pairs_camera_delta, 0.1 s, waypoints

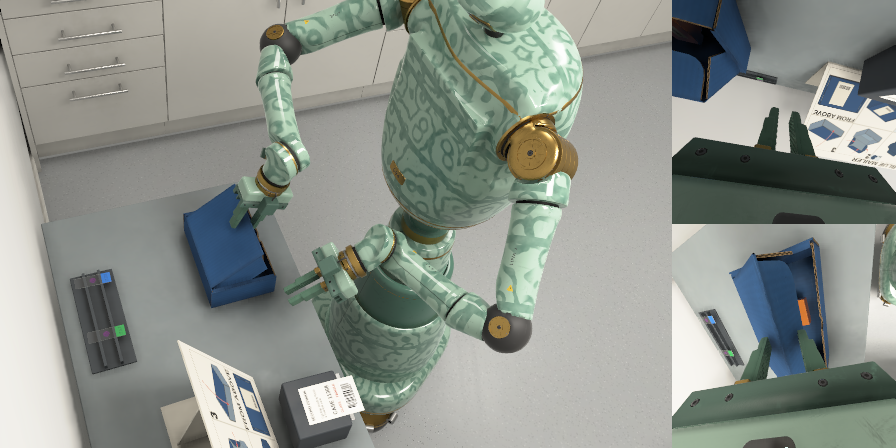R -198 -5 1605, -49 62 61, 80 3 60, 38. L -87 143 1494, -88 47 8, 38 78 -50, 16. Base. Camera 1435, 15 -59 -80

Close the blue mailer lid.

R: position x=+10 y=+16 z=+32 rotation rx=-5.6 ry=-12.8 rz=+8.5 grip=-2 | L: position x=+0 y=+1 z=+0 rotation rx=+0.3 ry=+0.1 rz=-0.1 | base forward=+0 left=+0 turn_left=+0.0
